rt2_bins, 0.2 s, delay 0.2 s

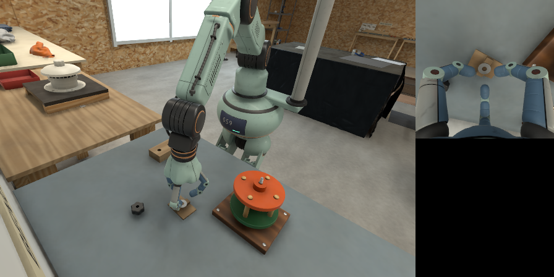R 554 171 843, -1 0 -100, 6 100 0, 38, tips 0 -27 132, 23 13 133, -23 13 133. Base. Camera 846 460 1312, -67 -51 -55, -65 76 9

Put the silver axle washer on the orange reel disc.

0 128 128 121 128 128 128 187 128 128 128 128 128 128 128 128 128 128 128 128
